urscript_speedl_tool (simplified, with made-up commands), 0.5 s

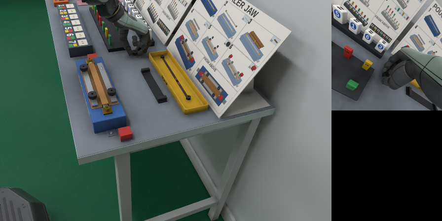R -82 541 910, 0 100 0, 93 0 37, 14, tips 20 41 148, 31 72 149, 8 74 150, -13 49 72. Base. Camera 1361, 5 68 73, 100 -7 0

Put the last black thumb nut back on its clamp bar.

speedl(in_tool([-0.006, -0.005, -0.126, 0.00, 0.01, -0.09]), a=5)
rq_move(255)
set_thumb([0.000, 0.001, 0.000])
set_index([0.000, -0.002, -0.001])
set_middle([-0.002, -0.002, -0.001])
set_ring([0.000, 0.003, -0.008])
set_base([0.000, 0.000, 0.000])
